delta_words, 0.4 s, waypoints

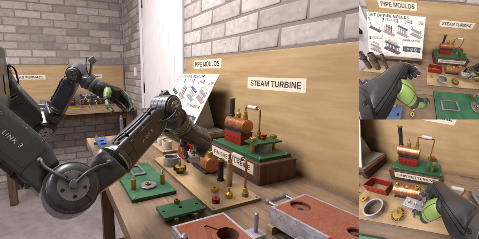R 41 254 783, -11 88 46, 97 -1 25, 14, tips 15 26 124, 15 65 126, 7 44 67, -10 40 59, -21 40 53. L -224 140 997, 46 76 -45, -71 0 -71, 70, tips 15 -4 124, 21 -90 125, 4 -89 125, -12 -90 122, -28 -92 108. Camera 1196, 0 18 98, 100 1 0

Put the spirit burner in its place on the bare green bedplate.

R left 80 up 30 away 20 ccw 5 close 14t501515496i502485496m500500497r500501499l500501498 L left 1 open 1t500500500i500501500m500499500r500500500l500500500
